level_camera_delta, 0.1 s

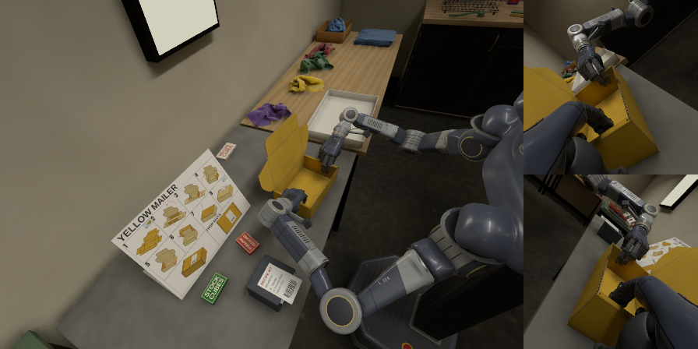R 230 784 759, -20 95 -23, -56 -30 -77, 45, tips 15 17 124, 24 77 125, 6 77 125, -10 39 66, -22 39 60. L 79 783 555, 14 96 25, -50 28 -82, 43, tips 14 -18 125, 23 -76 126, 6 -77 125, -10 -39 66, -22 -40 59. Base. Camera 834, -6 72 69, 100 8 0

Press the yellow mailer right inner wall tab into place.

R498497498502500495499t500500500i500500500m500500500r500501503l500500500 L500497501497502501501t500500500i500500500m500501501r500498502l500500500 B500500500
